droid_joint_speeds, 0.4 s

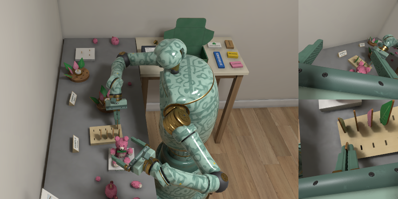R joints 84 20 -78 114 -121 82 -35, 392 73 63, -12 54 -83, 98 21 0, 2. L joints -45 42 89 129 163 -67 152, 329 424 291, 80 -59 -8, -59 -81 6, 110. Torso joints 220. Base. Camera 276 1243 1363, -3 -72 -69, -100 -3 7

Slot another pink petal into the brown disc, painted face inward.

[0.28, 0.15, 0.25, 0.08, 0.25, 0.26, 0.12, 1.00, 0.00, 0.00, 0.00, 0.01, -0.01, 0.01, 0.00, 0.00, 0.000, 0.000, 0.000, 0.000]
